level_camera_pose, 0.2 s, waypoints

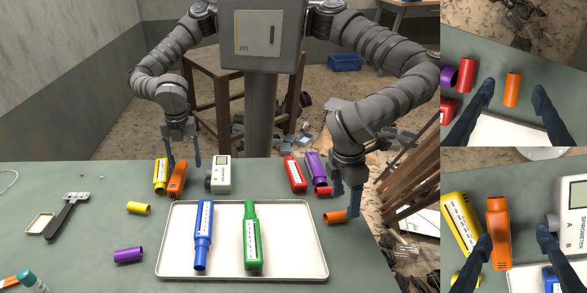R -145 528 623, 0 100 0, 100 0 1, 70. L 301 532 438, 21 98 2, 11 0 -99, 60. Camera 609, -3 60 80, 100 6 0
R464632406500600500600500501070 L575633360521598502511500401060

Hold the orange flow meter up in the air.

R460635410499600500599501484070 L575636359521598502511500401060
